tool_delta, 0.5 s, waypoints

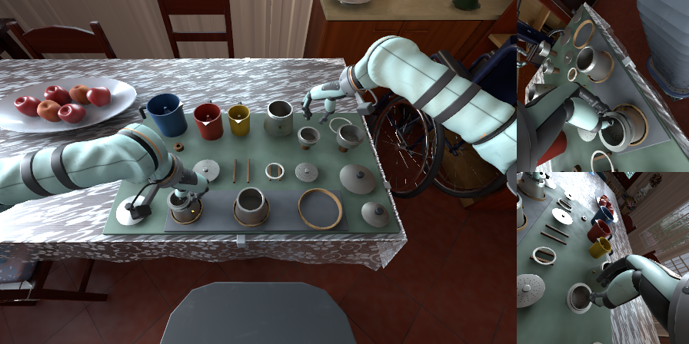R 146 412 416, 0 100 0, -87 0 49, 21, tips 13 22 105, 18 56 105, 3 56 105. L -159 471 216, -35 94 1, -90 -34 -28, 0, tips 12 -30 104, 18 -42 105, 3 -43 104. Head 0 49. Camera 1319, 0 85 52, 100 0 0

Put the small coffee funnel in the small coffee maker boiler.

R500500500500500500501t500500500i500500500m500500500 L500500502500500500521t501511500i500483501m500487501
